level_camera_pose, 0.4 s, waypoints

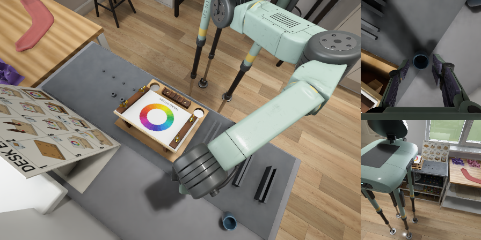R 46 530 27, 0 100 0, -5 0 -100, 52. Base. Camera 1375, 4 92 38, 100 -5 0
R511632257500600500495500400052 B500500500

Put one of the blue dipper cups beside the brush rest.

R511637257499600500495500400052
